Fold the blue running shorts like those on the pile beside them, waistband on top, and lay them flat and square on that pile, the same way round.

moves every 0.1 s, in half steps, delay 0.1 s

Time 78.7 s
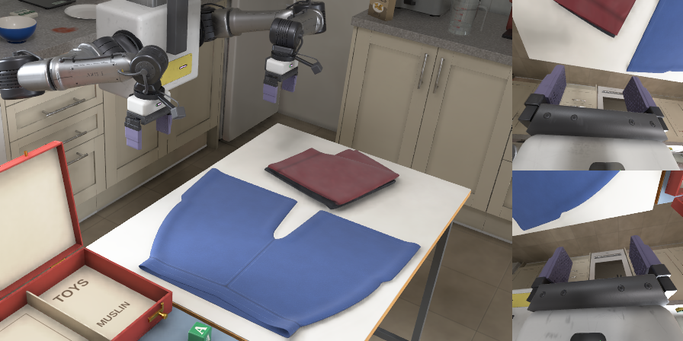C530 R447683597500600500446500416094e370657615 L528687686500600500446500416094e552652763

hold
R504500503
R509500504500498500500 B500498497
R517500507 B500496494
R524500511500496500500 B500494491
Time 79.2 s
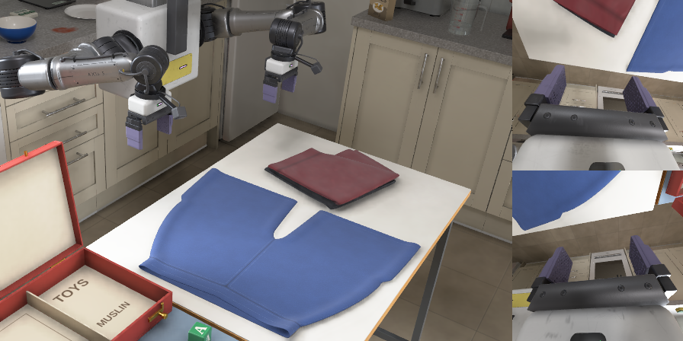C530 R448683598500600500446500416094e370656615 L528687686500600500446500416094e552652763

R532498514500496500500 B500493489
R539500520500494500500 B500491487
R546500523500494500500 B500489484
R552500526500492500500 B501488482
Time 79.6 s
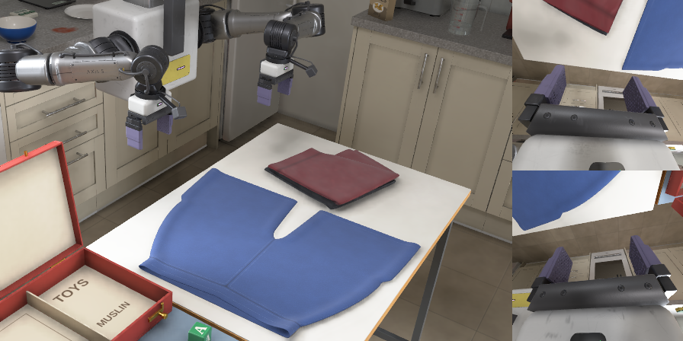C530 R448683598500600500446500416094e369652613 L523687680500600500443500418094e550652757

R555498529500492500500 B501487480
R561498532500492500500e545460499 B501486478
R562500537500492500500e551458500 B501485477
R564500537500490500500 B501484476
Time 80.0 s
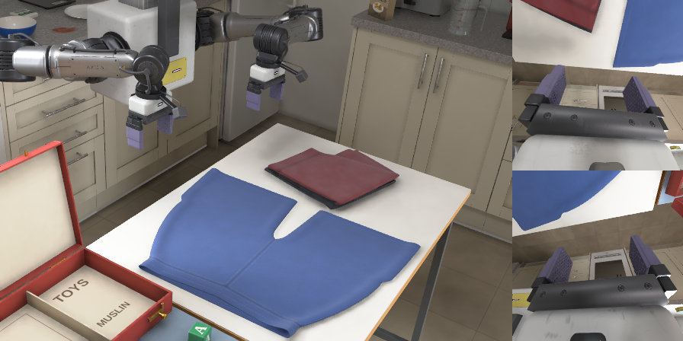C530 R448683598499600500446500416094e368645611 L516687669500600500438500421094e548652746

R566500535500490498500 B501483476
R566500537500490498500 B502483475
R566500539500490500500 B503484475
R564498539500490500500e561470502 B503485476
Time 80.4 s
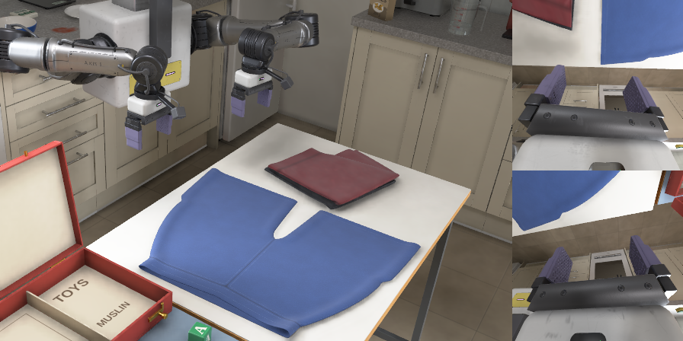C530 R447683597500600500446500416094e366639608 L506687657500600500433500426094e543652731

R562500537500490500500e559472501 B502485477
R556500535500492500500e555476503 B502485478
R552500535502492500500e551482500 B503486479
R549500530500492498500e547486501 B504488480
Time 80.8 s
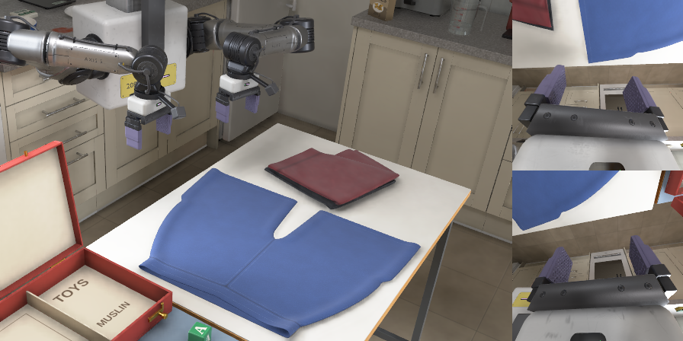C530 R447683598499600500446499416094e366633606 L497687647500600500428500431094e539652718

R548498526500492498500 B503489483
R538502524500494500500 B502490485
R530500522500496500500 B502492488
R523500517500496500500 B502494490
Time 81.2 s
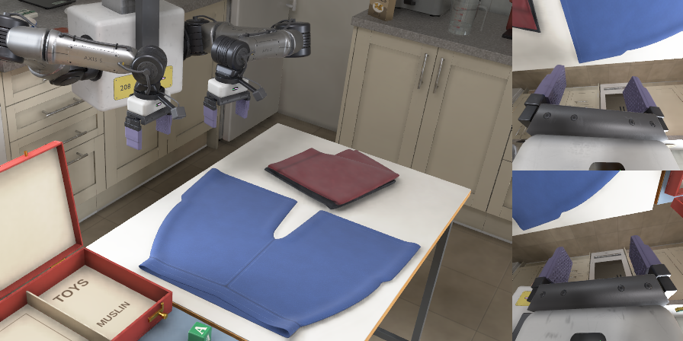C530 R447683597500600500446500416094e366630604 L491687639500600500425500434094e535652707

R520500510 B501495493
R511502506 B501497495
R504500503
hold
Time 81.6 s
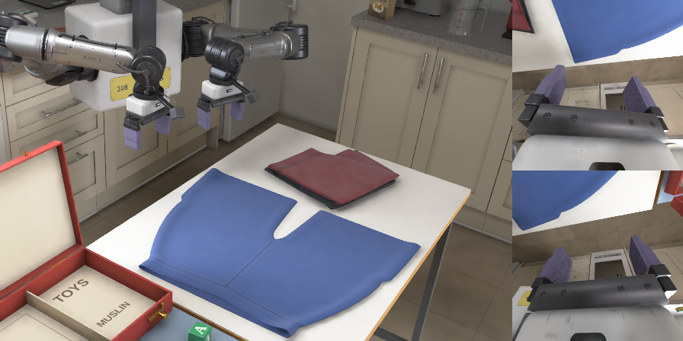C530 R447683597500600500445500416094e366630603 L488687636500600500424500436094e534652703

hold
hold
hold
R500500500
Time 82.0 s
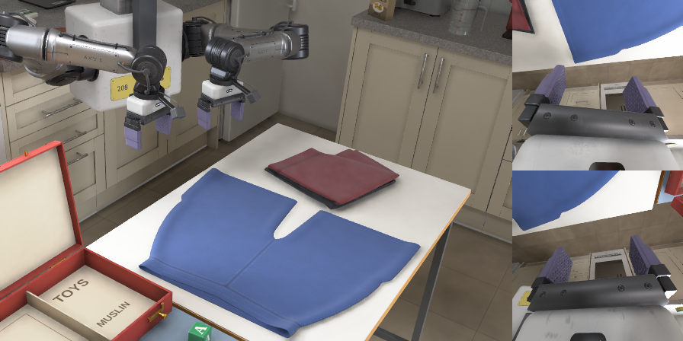C530 R447683597500600500445500416094e366630604 L488687636500600500424500435094e534652703

hold
hold
hold
R502508492500508500500 L499508504500506500500
R503516486500514500496 L498516508500512500496
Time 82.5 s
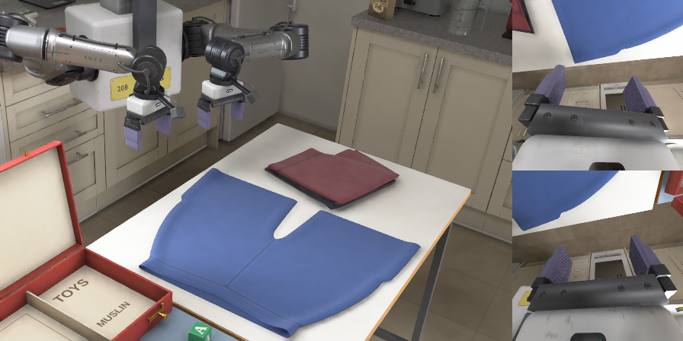C530 R447683597500600500445500416094e366630604 L488687636500600500424500435094e534652703

R504524480500520500500 L498522512500516500500
R504526478500524500494 L498524512500518500494
R505530474500526500500 L499526514500518500500
R505532473500528500497 L499528514500520500500
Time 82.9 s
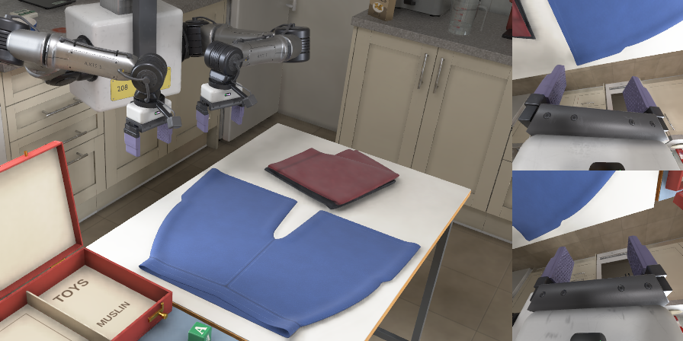C530 R448687594500600500435500424088e367631603 L488691638500600500417500444094e535655703

R506534471500530500500 L499530516500524500497
R506536469500532500497 L497534516500526500494
R507538467500534500500e509532485 L497534518500526500500
R507538467498534500497e508540481 L497536518500526500497
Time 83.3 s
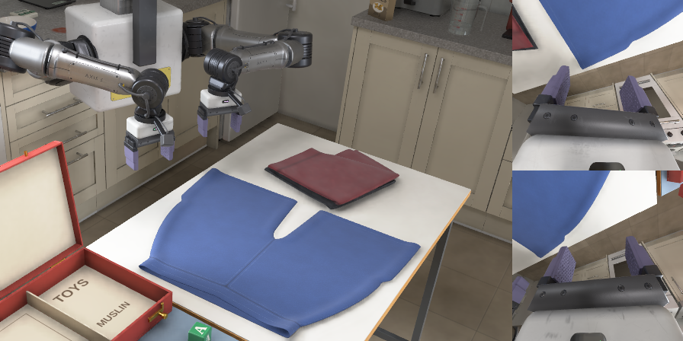C530 R449694588500600500421500439082e370634601 L487697641500600500409500458082e537659705

R507540467498536500500 L498538520500526500500
R507540465500536500497 L496538520500528500497
R507542463500538500500 L496538520500528500500
R507542463500538498497 L498538520502528500497
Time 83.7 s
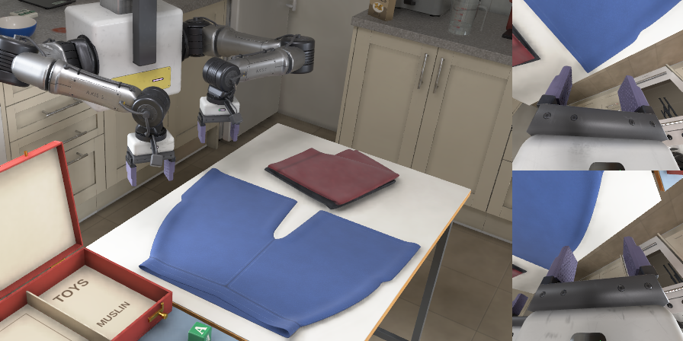C530 R450702581499600500408499461076e372641598 L487705645500600500403500476076e540664707

R507542463498538498500 L498538520500530500500
R507542465500538500497e514536489 L496540520500530500497
R507542465500538500500e516538489 L496538520500528500500
R507542465500536500497 L498538520502528500497
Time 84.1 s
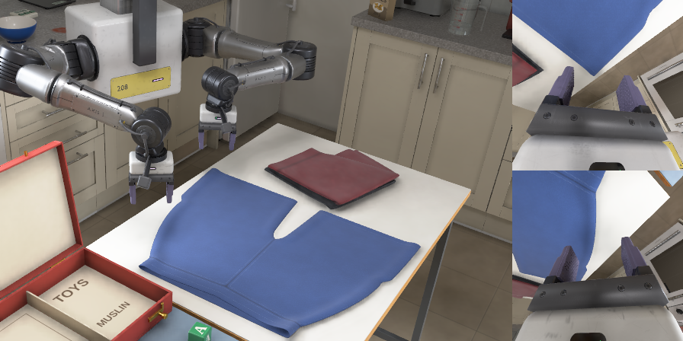C530 R452711573500600500401500488070e375646596 L486713649500600500400500496070e541669709

R509540465498536500500 L498536518500528500500
R507540465500536500497 L497536518500528500497
R507538467500534500500 L497534518500526500500e505514507
R506536469500532500500 L497534518500524500500e507512507
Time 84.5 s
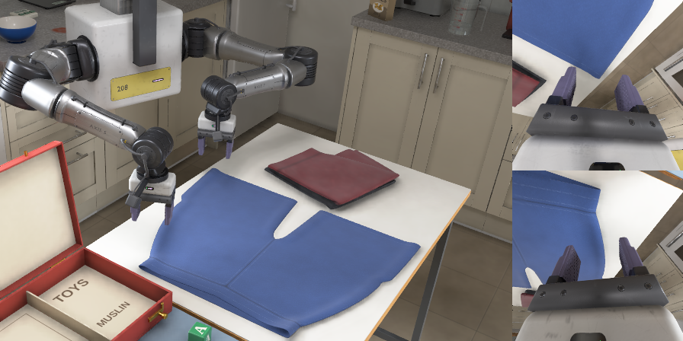C530 R453719566500600500401500514064e380652594 L486720653500600500401500516064e543673711

R508534471498530500500 L499532516500522500500
R505534473498530500495 L499532516500522500495
R505530474500526500500 L497526514500520500500
R505528476500524500500e513530496 L498524512500520500500
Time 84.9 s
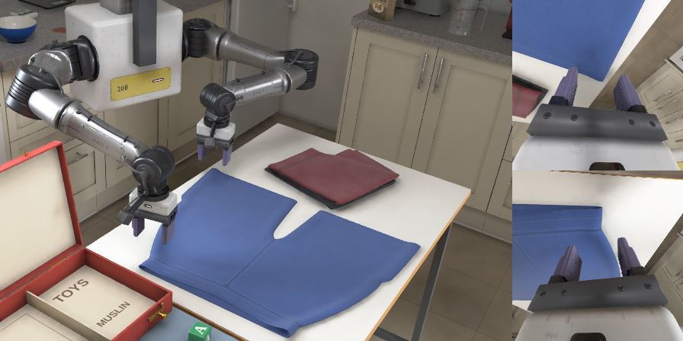C530 R455726560500600500406500535059e384657594 L485727656500600500405500532059e544676712

R504524478500522500500e511532496 L498522510500518500500
R503520482500518500500e508522500 L498518510500514500500
R502512488498512500500 L499512506500508500500
R501504496498504500500
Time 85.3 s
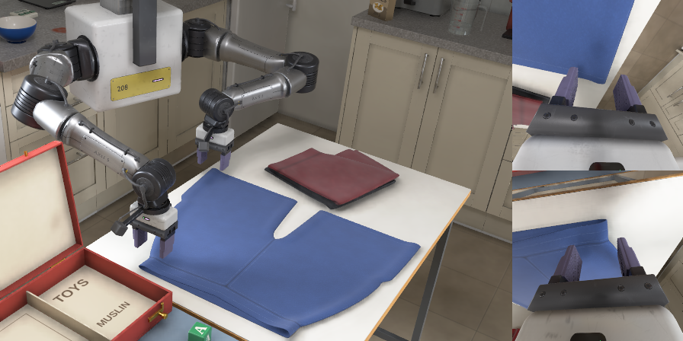C530 R455732555500600501413500550059e387662593 L485732658500600500410500544059e545679713

hold
hold
R500506498 L500506500
R502512498 L500512500
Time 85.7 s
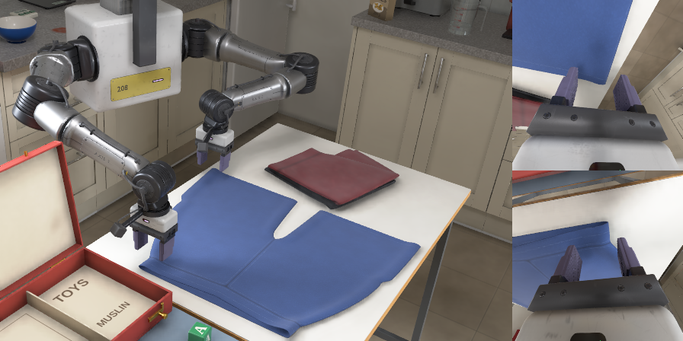C530 R455732555500600500414500551059e387663593 L485732659500600500411500545059e545679714

R502520500 L500520500
R502522500 L502522500
R502526498 L502524500
R504526499 L502526500
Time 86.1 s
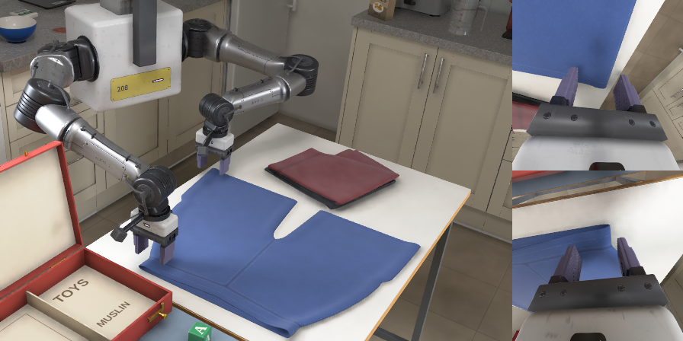C530 R456736555500600500414500551059e388665593 L485736659500600500411500545059e544681714

R504524499 L500524498
R502524500 L500524498
R500520500 L500520498
R500516500 L500518500
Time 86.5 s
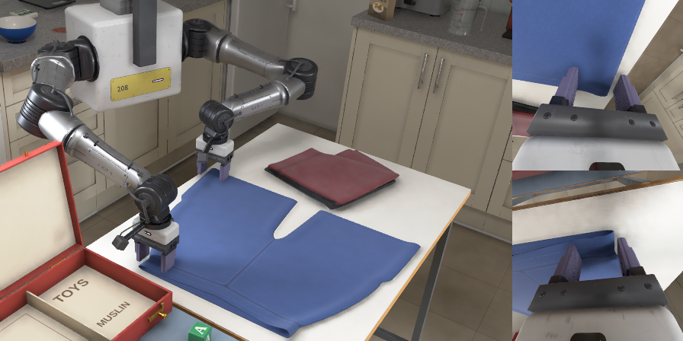C530 R456741554500600500414500551059e389668593 L485741658500600500411500545059e544684714

R502510498500500500497
R500506500500500500496
R498506502502500500509 L500506502
hold
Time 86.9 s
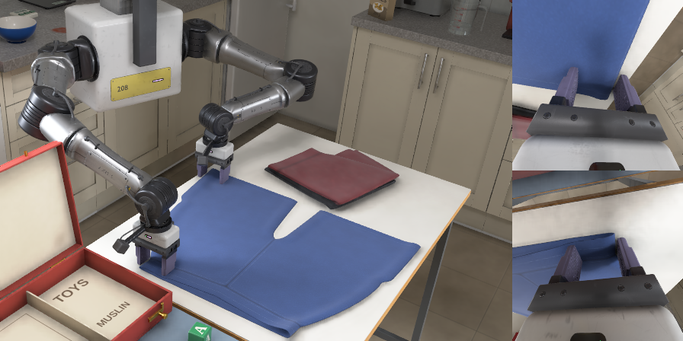C530 R457742554501600499414501551059e390669593 L485742658501600500411501545059e544685714

hold
hold
hold
hold
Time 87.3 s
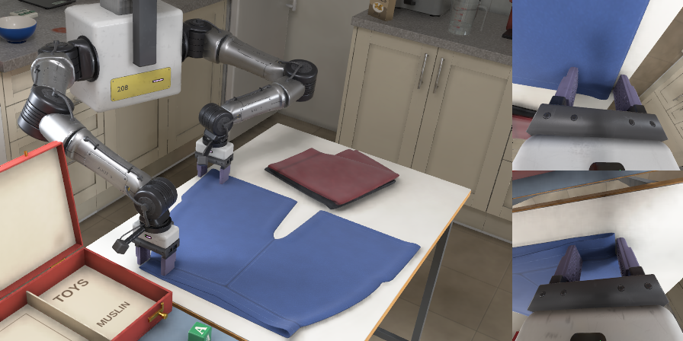C530 R457742554501600500414501551058e390669593 L485742658501600499411501545059e544685714

hold
R498506502500500502493 L500504502502500502493
R498504502500500502490 L500504502502500502486
R498504502500500502490
R498504502502500502490
hold
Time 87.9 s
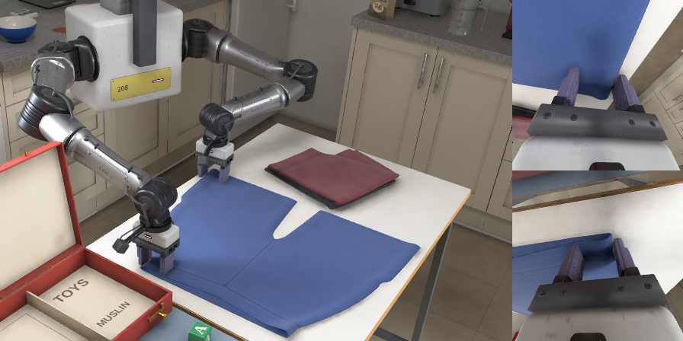C530 R457742554501600499414501551048e390669593 L485742658500600500411501545051e544685714

hold
hold
R497504504500500500492 L497504504502500500491
hold
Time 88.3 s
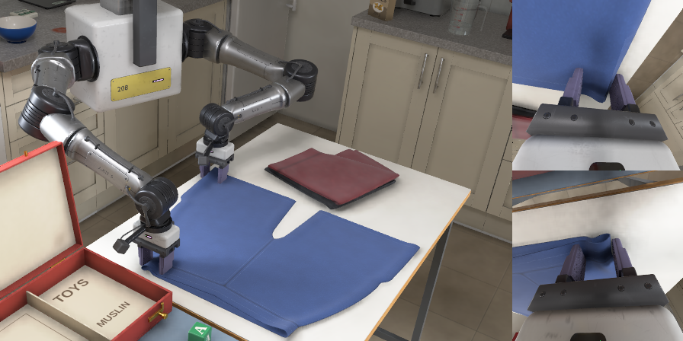C530 R457742554500600500414500551041e390669593 L485742658500600500411501545041e544685714

hold
hold
R496504501502500502493 L497504504500500502494
hold
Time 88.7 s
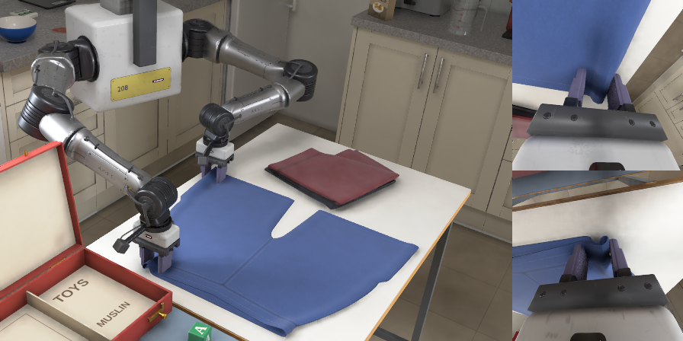C530 R457742554501600500414501551033e390669593 L485742658501600500411501545032e544685714

hold
hold
R498506502500500500492 L497504504502500500492
hold
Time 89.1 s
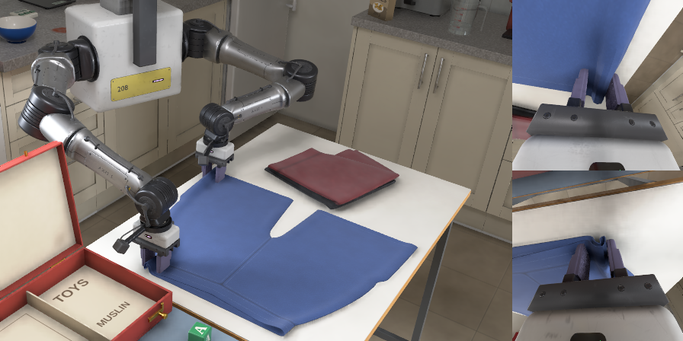C530 R457742554500600500414500551026e390669593 L485742658500600499411501545027e544686714

hold
hold
R496504501500500502493 L497504504500500500493
hold
hold
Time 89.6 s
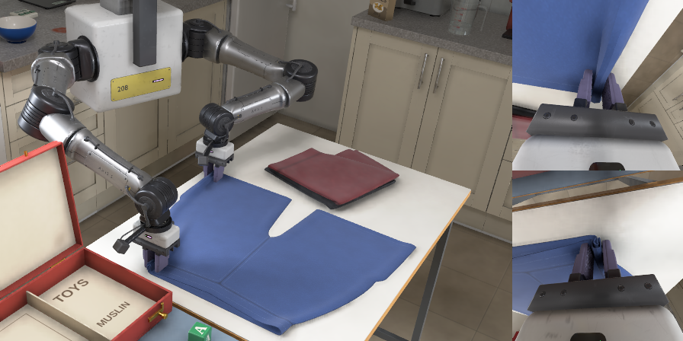C530 R457742554501600500414501551016e390669593 L485742658501600500411501545018e544685714

L500504502502500502500
R498506502502500500494 L499506504502500502491
hold
L497506504
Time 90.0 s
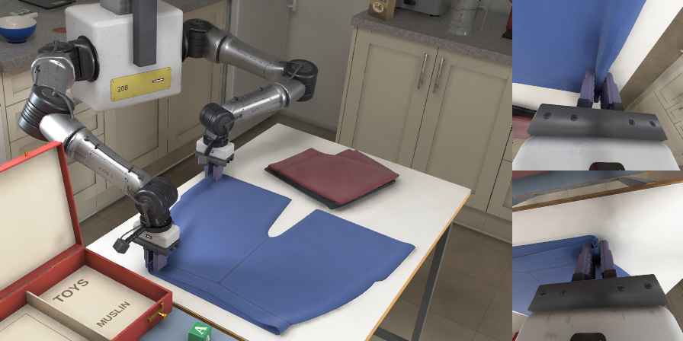C530 R457742554501600500414501551011e390669593 L485742658500600500411500545012e544685714

hold
R496506501500500502494 L497506504500500500494
R496506501500500502494
R498506502500500500495 L497504504502500500495
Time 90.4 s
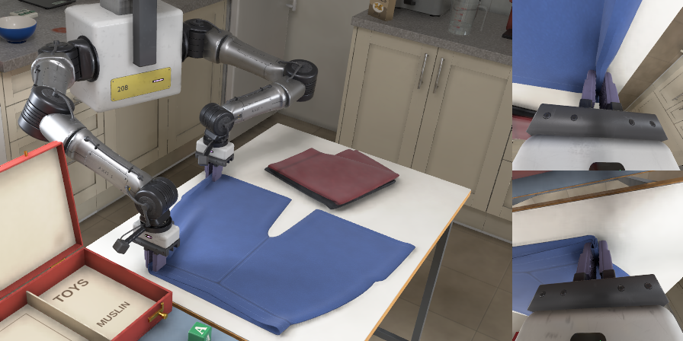C530 R457742554500600500414500551009e390669593 L485742658500600499411500545010e544686714

R498506502500500500495 L497504504502500500495
R496506501500500500495 L498506502500500500495
hold
L499504504
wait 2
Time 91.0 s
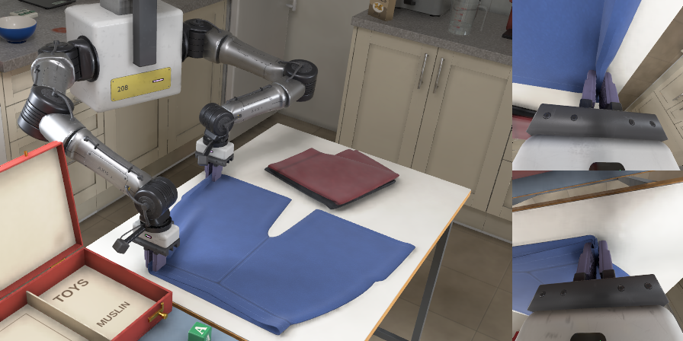C530 R457742554501600500414501551009e390669593 L485742658500600499411501545010e544686714

R498506502
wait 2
R495500503 L497496504502500500500
R493494505 L495486505
R489490506 L491476506
R486486508e484482499 L488472508
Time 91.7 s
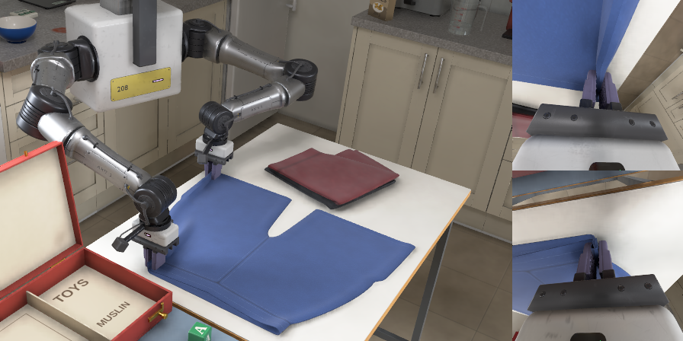C530 R456741555501600500414500551009e389668593 L485740659500600500411500545010e544685714

R482482509e480478498 L484468509
R481480513 L482466511
R477480514 L479464514500502500500
R475478515 L477462514
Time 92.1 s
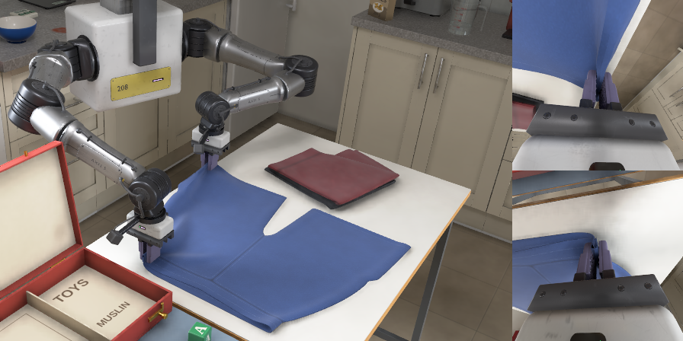C530 R453738557501600500414501551009e385665593 L481734661500600500411500545010e544681713

R472476517 L475458515e494470489
R472474519 L475456515
R470474519 L477456516
R470474519e463476503 L475454515502502500500
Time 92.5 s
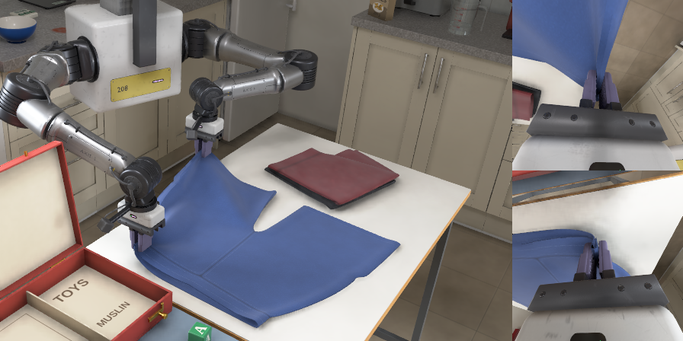C530 R447733561501600500414501551009e377661593 L476725664500600500411500546010e543676711

R470476519 L475454515
R469474521 L475452515
R469474521 L477454514
R469474521 L479454514500502500500
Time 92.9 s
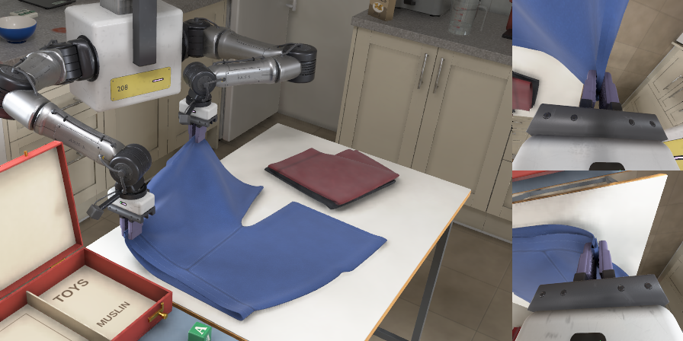C530 R441727564501600500414501551009e369657593 L471715667500600500412500547010e542670709

R472474519 L479454512
R472476519 L481456513
R472476517 L482458511
R472476517e467506504 L484460509
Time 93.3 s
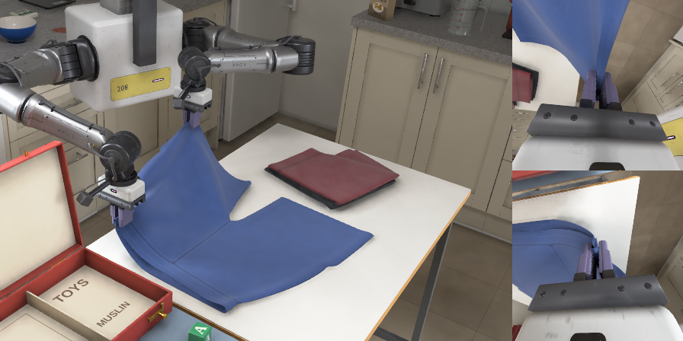C530 R435722569501600500414501551009e361655595 L467706669500600500412500548010e540664707

R475476515 L486460508500502500500
R477480514 L488462508
R481480513 L491464506
R481482513 L493468505
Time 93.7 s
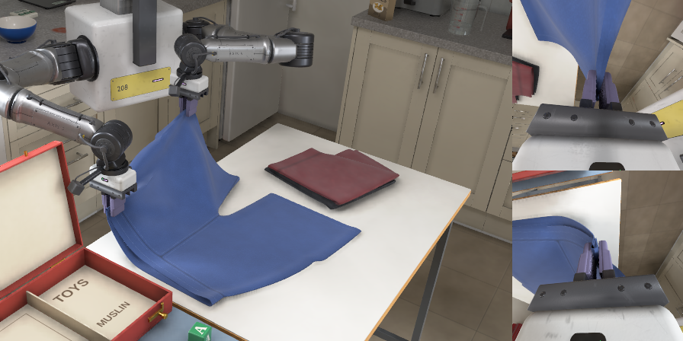C530 R430718572501600500414501551009e354655596 L465698671500600500413500549010e538659706

R484484511 L495470503
R486484509 L498472502
R488486508 L498474500500502500500
R491488506 L500478498
